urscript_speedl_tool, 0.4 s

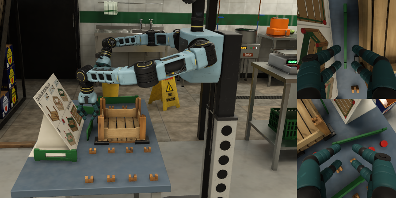R -271 465 1822, -21 87 -45, -90 0 43, 20, tips 19 -18 131, 19 18 131, -19 18 131, -19 -18 131. L -271 555 1467, 0 98 22, 100 -1 3, 20, tips 19 18 131, 19 -18 131, -19 -18 131, -19 18 131. Base. Camera 665, 1 30 95, 100 -2 0

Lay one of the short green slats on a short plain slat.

speedl(in_tool([0.000, 0.000, 0.000, 0.00, 0.00, 0.00]), a=5) # right
rq_move(209) # right
set_thumb([0.000, 0.000, 0.000]) # right
set_index([0.000, 0.000, 0.000]) # right
set_middle([0.000, 0.000, 0.000]) # right
set_ring([0.000, 0.000, 0.000]) # right
speedl(in_tool([-0.003, 0.001, 0.010, 0.00, 0.00, 0.00]), a=5) # left
rq_move(209) # left
set_thumb([0.000, 0.000, 0.000]) # left
set_index([0.000, 0.000, 0.000]) # left
set_middle([0.000, 0.000, 0.000]) # left
set_ring([0.000, 0.000, 0.000]) # left
set_base([0.000, 0.000, 0.000])
